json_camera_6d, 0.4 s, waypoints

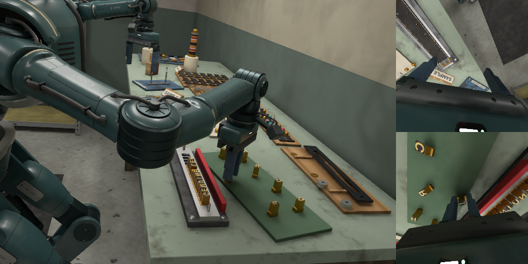R 76 93 801, -15 92 36, -50 25 -83, 22. L -209 -247 1276, -15 92 36, -82 -32 47, 110. Base. Camera 1201, 14 -92 -36
{"right": {"position": [0.076, 0.093, 0.801], "rotation": [0.852, 0.306, -0.424, -0.502, 0.247, -0.829], "gripper": 0.022}, "left": {"position": [-0.209, -0.247, 1.276], "rotation": [-0.549, 0.228, -0.804, -0.823, -0.317, 0.472], "gripper": 0.110}, "base": [0.000, 0.000, 0.000]}

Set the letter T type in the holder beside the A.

{"right": {"position": [0.076, 0.093, 0.801], "rotation": [0.853, 0.302, -0.427, -0.503, 0.253, -0.826], "gripper": 0.008}, "left": {"position": [-0.209, -0.247, 1.276], "rotation": [-0.549, 0.228, -0.804, -0.823, -0.317, 0.472], "gripper": 0.110}, "base": [0.000, 0.000, 0.000]}
